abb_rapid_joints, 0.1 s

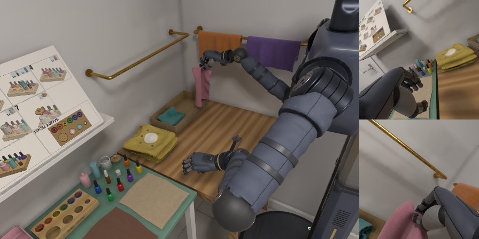R joints 12 12 6 114 6 -53 9, 619 -310 312, 61 -4 -79, 78 -13 61, 0, tips 17 36 125, 17 51 125, 3 44 124, -12 47 122, -28 49 109. L joints 35 56 -95 124 -32 -77 117, 426 207 123, 45 -7 -89, -88 -23 -42, 32, tips 15 -24 124, 21 -70 126, 4 -70 125, -13 -71 122, -28 -73 109. Torso joints 840. Base. Camera 95 819 858, 43 -70 -58, -88 -47 -8
T_ROB_R: MoveAbsJ [12.2,12.0,6.2,114.3,6.0,-52.6,9.0], vmax, fine, tool0;
T_ROB_R: g_MoveTo 0.0;
T_ROB_R: Set_thumb [17.0,35.9,124.8];
T_ROB_R: Set_index [17.3,50.6,125.5];
T_ROB_R: Set_middle [3.2,44.5,124.0];
T_ROB_R: Set_ring [-12.3,47.4,122.0];
T_ROB_R: Set_little [-27.8,48.6,109.3];
T_ROB_L: MoveAbsJ [34.9,56.2,-94.6,123.5,-32.1,-76.8,117.2], vmax, fine, tool0;
T_ROB_L: g_MoveTo 31.7;
T_ROB_L: Set_thumb [15.1,-23.6,124.2];
T_ROB_L: Set_index [21.3,-70.4,125.7];
T_ROB_L: Set_middle [4.0,-70.2,125.4];
T_ROB_L: Set_ring [-12.7,-70.8,121.6];
T_ROB_L: Set_little [-27.5,-73.0,109.2];
Set_torso [839.8];
Set_base [0.0,0.0,0.0];

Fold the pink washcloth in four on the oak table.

T_ROB_R: Set_thumb [17.2,57.7,116.5];
T_ROB_R: Set_index [19.1,35.7,119.5];
T_ROB_R: Set_middle [4.3,40.8,122.0];
T_ROB_R: Set_ring [-12.3,48.1,121.9];
T_ROB_R: Set_little [-27.6,49.3,109.3];
T_ROB_L: Set_thumb [15.2,-22.8,124.9];
T_ROB_L: Set_index [21.3,-70.7,125.8];
T_ROB_L: Set_middle [4.1,-70.6,125.8];
T_ROB_L: Set_ring [-12.6,-70.4,121.4];
T_ROB_L: Set_little [-27.9,-72.9,108.7];
